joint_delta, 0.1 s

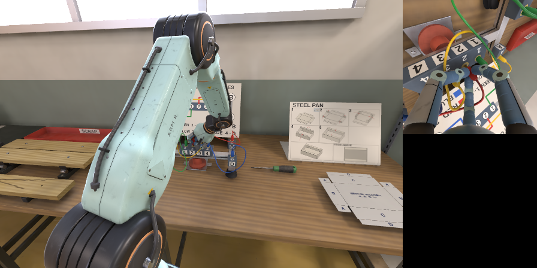R joints 16 37 101 73 42 -125, 598 -5 133, 44 53 -73, 45 57 69, 8, tips 0 -9 144, 12 5 146, -13 5 145. Torso joints 316. Base. Camera -146 -159 578, 87 14 -47, 14 -99 -3

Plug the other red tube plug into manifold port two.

R492497495474483527492t500502499i489496495m511497495
